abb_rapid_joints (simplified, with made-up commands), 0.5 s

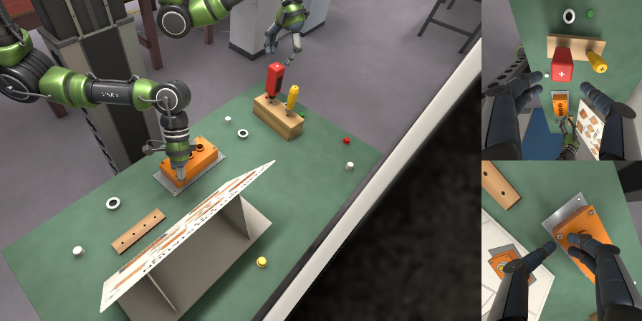R joints -36 -11 105 -31 -85 -114, 357 -73 938, -16 0 -99, -85 51 13, 16, tips 0 -17 146, 12 16 147, -12 16 146. L joints 44 -11 133 36 -99 146, 346 366 1114, -2 -17 -99, 99 -14 0, 58, tips 0 38 145, 12 -37 147, -12 -37 146. Torso joints 816. Base. Camera 778 -320 1604, -38 48 -79, 73 68 6
T_ROB_R: MoveAbsJ [-36.3,-10.8,104.8,-31.3,-84.9,-114.4], v10, fine, tool0;
T_ROB_R: g_MoveTo 16.3;
T_ROB_R: Set_thumb [0.0,-17.3,145.5];
T_ROB_R: Set_index [11.5,16.1,146.8];
T_ROB_R: Set_middle [-11.5,16.2,146.3];
T_ROB_L: MoveAbsJ [43.8,-10.6,133.2,36.3,-99.1,145.5], v10, fine, tool0;
T_ROB_L: g_MoveTo 57.9;
T_ROB_L: Set_thumb [0.0,37.9,145.4];
T_ROB_L: Set_index [11.5,-37.1,146.7];
T_ROB_L: Set_middle [-11.5,-37.1,146.5];
Set_torso [815.8];
Set_base [0.0,0.0,0.0];

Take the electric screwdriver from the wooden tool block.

T_ROB_R: MoveAbsJ [-36.1,-14.2,111.1,-31.9,-86.3,-116.1], v60, fine, tool0;
T_ROB_R: g_MoveTo 32.2;
T_ROB_R: Set_thumb [0.0,-25.3,145.5];
T_ROB_R: Set_index [11.5,24.1,146.8];
T_ROB_R: Set_middle [-11.5,24.2,146.3];
T_ROB_L: MoveAbsJ [43.8,-10.9,133.1,36.3,-98.6,145.3], v10, fine, tool0;
T_ROB_L: Set_thumb [0.0,37.8,145.4];
T_ROB_L: Set_index [11.5,-36.8,146.7];
T_ROB_L: Set_middle [-11.5,-36.9,146.4];
Set_base [0.1,0.1,0.0];
